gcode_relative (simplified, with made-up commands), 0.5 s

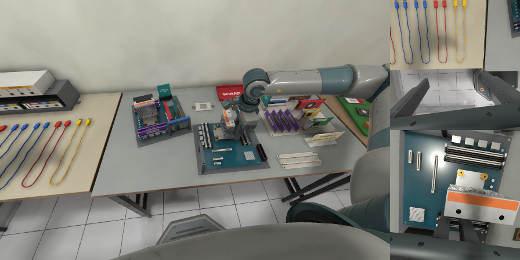R 467 -270 39, 0 0 -100, 100 -10 0, 16. L 426 492 306, 0 0 -100, 3 -100 0, 128. Base. Head -12 52. Camera 128 -14 560, 60 -12 -79, -20 -98 0

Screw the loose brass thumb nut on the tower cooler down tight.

T1 G91 G1 X0.4 Y-9.4 Z-0.1 A0.0 B0.1 C-0.5 S16.4
